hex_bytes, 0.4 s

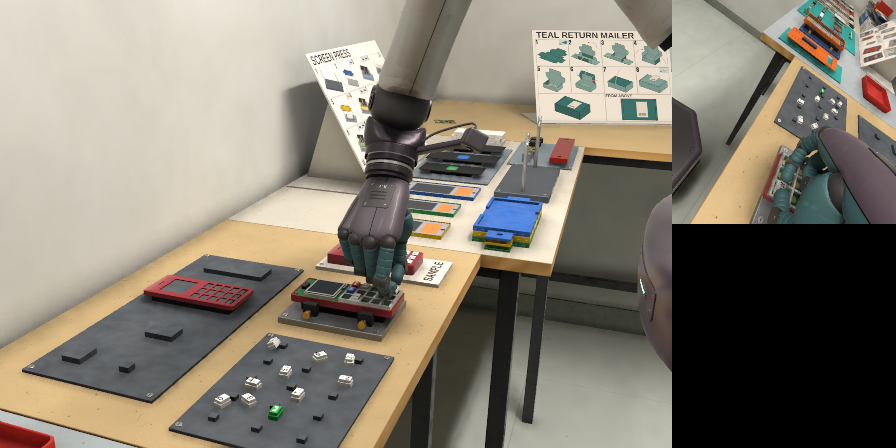R 71 354 809, 10 99 4, -39 8 -92, 2, tips 18 34 107, 19 56 108, 7 45 63, -10 43 56, -22 42 51. Base. Camera 385, 0 31 95, 100 -1 0

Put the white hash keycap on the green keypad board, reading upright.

8077F380C78B7977FEFFF800800800800800800800800800800800800800800800800800800
